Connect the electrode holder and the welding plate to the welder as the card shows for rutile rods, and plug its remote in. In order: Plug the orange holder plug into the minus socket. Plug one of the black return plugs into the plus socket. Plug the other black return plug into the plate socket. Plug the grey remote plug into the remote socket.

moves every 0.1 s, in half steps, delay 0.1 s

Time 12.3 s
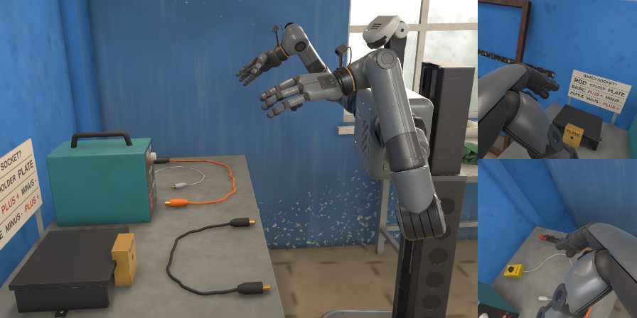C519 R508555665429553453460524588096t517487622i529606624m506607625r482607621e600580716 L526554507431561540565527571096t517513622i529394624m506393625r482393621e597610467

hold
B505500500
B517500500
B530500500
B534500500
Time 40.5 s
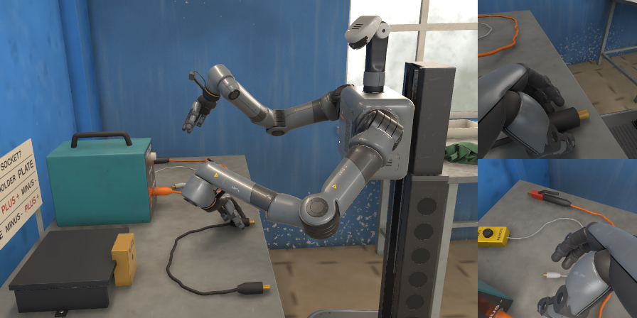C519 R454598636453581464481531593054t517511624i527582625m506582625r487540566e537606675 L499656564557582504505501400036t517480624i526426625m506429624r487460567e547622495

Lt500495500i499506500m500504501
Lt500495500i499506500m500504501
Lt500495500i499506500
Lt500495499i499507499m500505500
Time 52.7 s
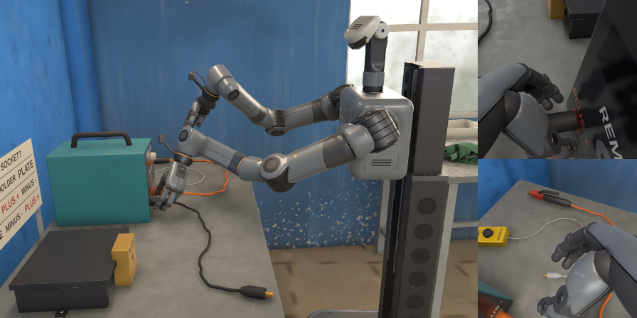C519 R453598636453581464481531593054t517511624i527582625m506582625r487540566e537606675 L433642584440577522486463592054t517489624i527418625m506418625r487460567e528614543

L537440468502528501500e509520424
L545434459500530500500
L552434451498532499500
L559436446497532498500
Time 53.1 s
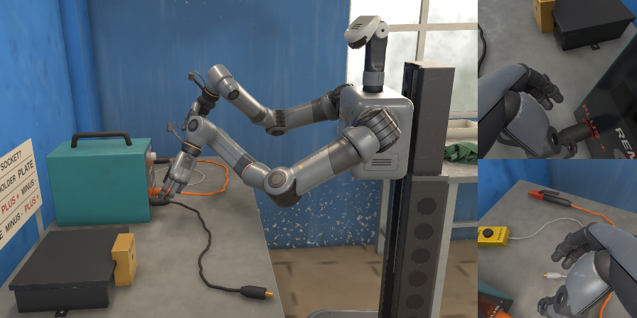C519 R453598636453581464481531593054t517511624i527582625m506582625r487540566e537606675 L440631578445577533504462593054t517489624i527418625m506418625r487460567e530618530

L567434444495528497500
L565438448492524498500e517500436
L556446456492522498500e511480430
L544456465495516497500e505462431
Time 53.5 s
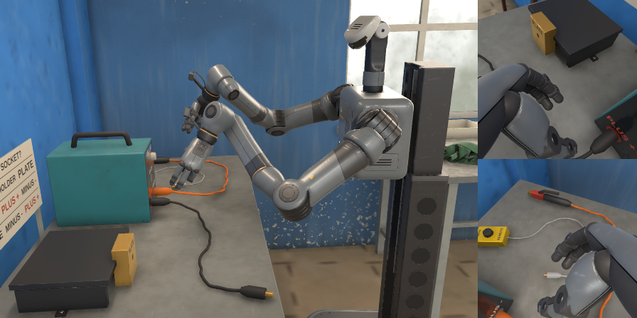C519 R453598636453581464481531593054t517511624i527582625m506582625r487540566e537606675 L456615566454579541525467591054t517489624i527418625m506418625r487460567e535619510

L529470478498510496500e504464446
L516484488498506496500e501476470
R500500500 L506494497
hold
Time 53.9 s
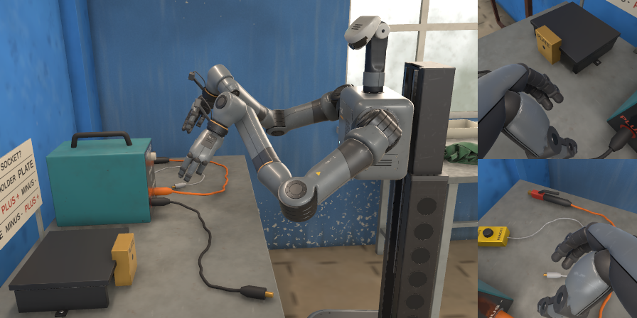C519 R453598636453581464481531593054t517511624i527582625m506582625r487540566e537606675 L462610561459581542531469590054t517489624i527418625m506418625r487460567e536613503

L500500500500500500500
hold
B500500502
B500500508
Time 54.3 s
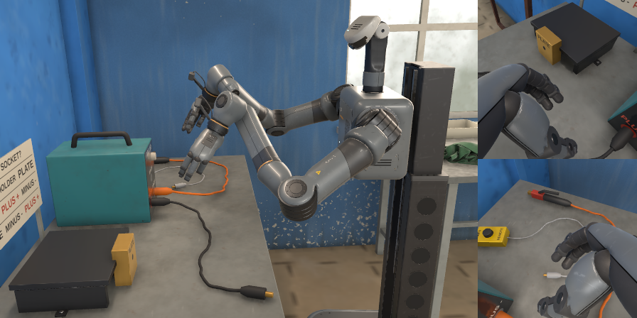C519 R453598636453581464481531593054t517511624i527582625m506582625r487540566e537606675 L462610561459581542531469590054t517489624i527418625m506418625r487460567e536613503

B500500517
B500500527
R500498496 L500500496e501490491 B500500536
B500500544
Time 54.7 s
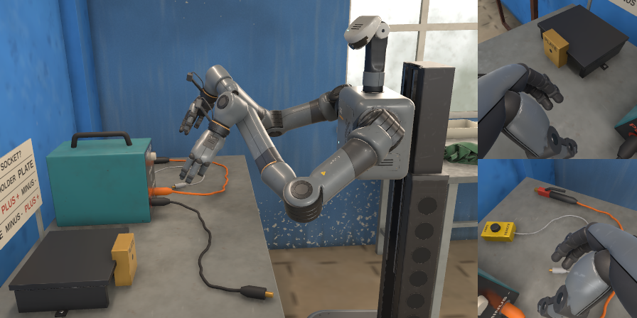C519 R451598626455581461476531592054t517511624i527582625m506582625r487540566e531606669 L464610552456581540526469592054t517489624i527418625m506418625r487460567e542612496

R499500497 B500500551
R499500497 L501500498 B500500556
B500500561
B500500568
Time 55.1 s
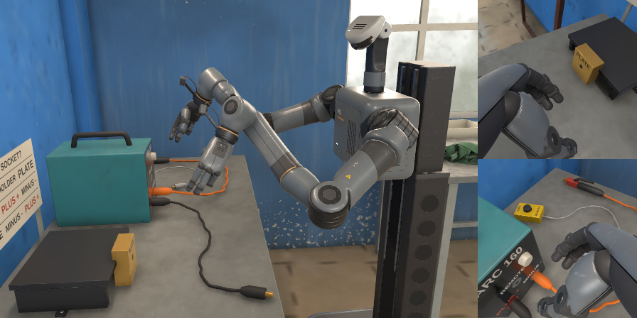C519 R447598603461581455464531588054t517511624i527582625m506582625r487540566e522606658 L471610532451581533513469594054t517489624i527418625m506418625r487460567e554612487

B500500572
R501500498 B500500577
L503500499 B500500579
B500500581
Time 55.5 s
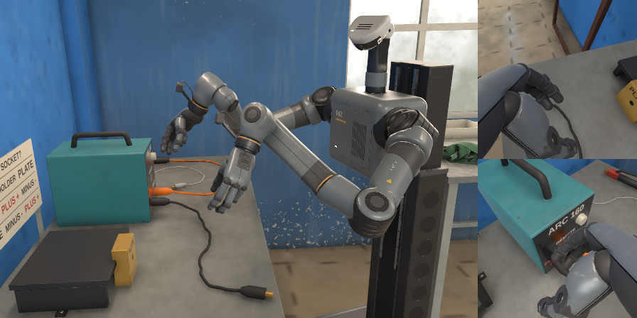C519 R449598560473581447443531576054t517511624i527582625m506582625r487540566e507606629 L489610497445581520490469595054t517489624i527418625m506418625r487460567e584612474

R503498499 B500500581
R502498501500498500500 B500500582
B500500581
B500500578
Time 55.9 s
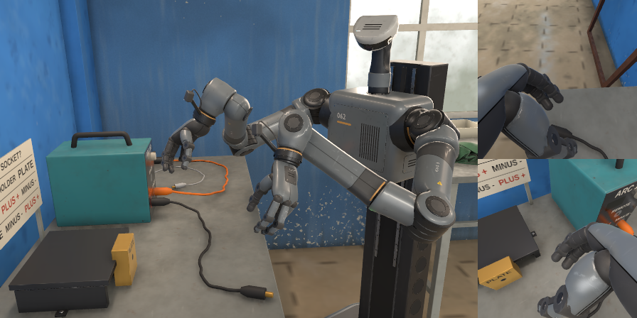C519 R459598525486581443428531562054t517511624i527582625m506582625r487540566e501606607 L512610472442581508469469590054t517489624i527418625m506418625r487460567e606612470

B500500575
B500500571
B500500566
B500500560
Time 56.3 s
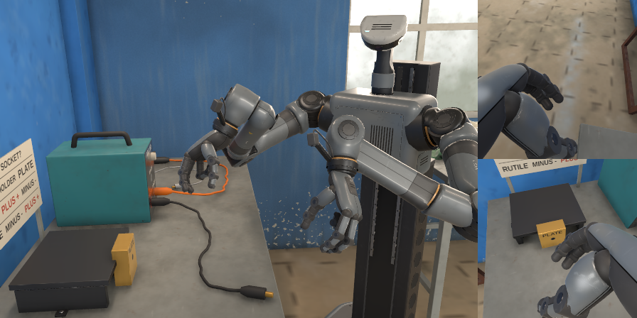C519 R478598490499581441415531543054t517511624i527582625m506582625r487540566e500606580 L542610451441581494450469581054t517489624i527418625m506418625r487460567e634612471

R499500502 B500500553
B500500546
R498500503 L497498501 B500500538
B500500530
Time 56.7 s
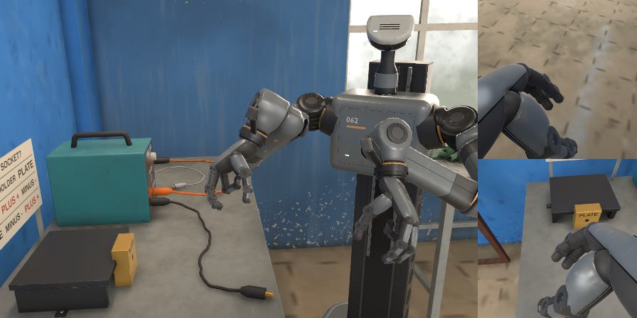C519 R498598467510581442409531527054t517511624i527582625m506582625r487540566e503606558 L568610440443581484436469570054t517489624i527418625m506418625r487460567e656612476

R499500502500502500500 B500500521
L497500501 B500500513
R498500503 L496500502e491510504
hold
